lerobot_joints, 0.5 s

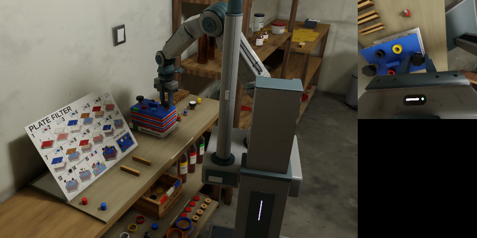R joints -92 30 -29 107 19 48 80, 239 451 160, 1 0 -100, -46 -89 -1, 36. Torso joints 528. Base. Camera -1087 77 833, 85 20 -48, 23 -97 0
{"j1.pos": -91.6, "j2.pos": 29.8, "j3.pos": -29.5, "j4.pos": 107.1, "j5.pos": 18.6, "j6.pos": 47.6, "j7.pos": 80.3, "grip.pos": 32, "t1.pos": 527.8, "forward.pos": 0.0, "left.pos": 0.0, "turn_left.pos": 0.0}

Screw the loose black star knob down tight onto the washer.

{"j1.pos": -100.3, "j2.pos": 33.3, "j3.pos": -41.5, "j4.pos": 106.5, "j5.pos": 26.9, "j6.pos": 50.9, "j7.pos": 121.3, "grip.pos": 0, "t1.pos": 528.4, "forward.pos": 0.0, "left.pos": 0.0, "turn_left.pos": 0.0}
